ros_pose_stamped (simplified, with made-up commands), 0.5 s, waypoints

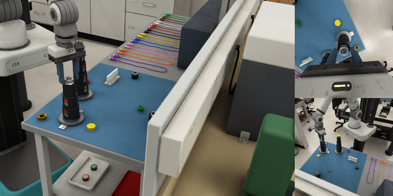R 535 -34 174, 1 0 -100, -7 -100 0, 44. Base. Camera 1400 -607 732, -56 64 -52, 72 69 6
pose: {position: {x: 0.5354, y: -0.0339, z: 0.1735}, orientation: {x: 0.999, y: -0.035, z: 0.003, w: 0.002}}
gripper: {position: 0.0440}
base: {forward: 0.0000, left: 0.0000, turn_left: 0.000}

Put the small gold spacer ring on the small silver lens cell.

pose: {position: {x: 0.4946, y: -0.0414, z: 0.1845}, orientation: {x: 0.999, y: -0.035, z: 0.003, w: 0.002}}
base: {forward: 0.0003, left: 0.0000, turn_left: 0.000}
